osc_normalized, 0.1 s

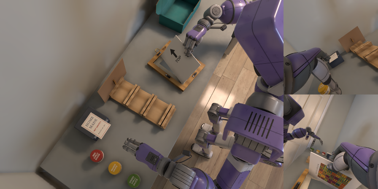R 422 -93 952, -3 68 -73, 28 71 65, 0, tips 15 42 124, 21 54 125, 7 52 126, -10 34 65. L 397 412 954, 42 0 -91, -91 0 -42, 96, tips 15 12 123, 21 -106 124, 4 -106 125, -13 -107 122. Base. Camera 336 469 1806, 19 -29 -94, -86 -51 -2

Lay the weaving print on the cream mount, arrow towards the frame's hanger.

[0.029, 0.027, 0.000, 0.001, 0.000, 0.092, 1.00, 0.000, 0.000, 0.000, 0.000, 0.000, 0.000, 0.000, 0.000, 0.000, 0.000, 0.000, 0.000, 0.000, 0.000, 0.000, 0.000, 0.000, 0.000, -1.00, 0.000, 0.000, 0.000, 0.000, 0.000, 0.000, 0.000, 0.000, 0.000, 0.000, 0.000, 0.000, 0.000, 0.000, 0.000]
